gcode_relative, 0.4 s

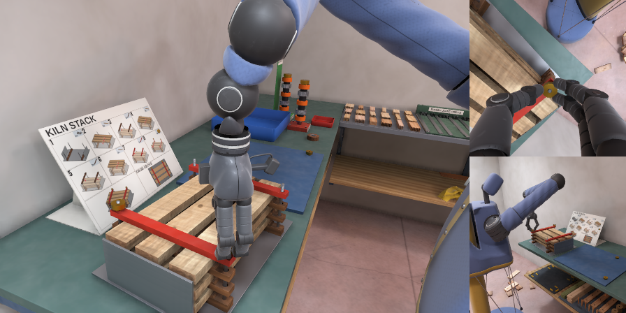R 475 252 1013, 0 0 -100, -79 61 0, 16, tips 0 -19 176, 15 19 178, -15 20 178. Base. Camera 193 617 1372, 55 -74 -39, -79 -61 5

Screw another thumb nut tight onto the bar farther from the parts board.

G91 G1 X-2.6 Y-1.3 Z-0.7 A0.3 B-0.1 C-42.2 S0.9
